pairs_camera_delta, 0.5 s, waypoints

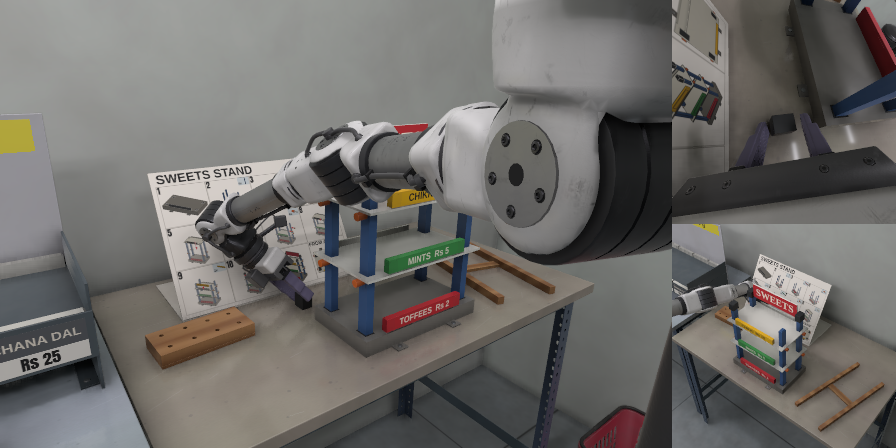R -74 144 952, 66 66 36, 56 -12 -82, 45. Base. Camera 457, 1 -95 -31

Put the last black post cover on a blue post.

position x=+0 y=+0 z=+0 rotation rx=+0.1 ry=-0.1 rz=+0.0 grip=-25 | base forward=+0 left=+0 turn_left=+0.0
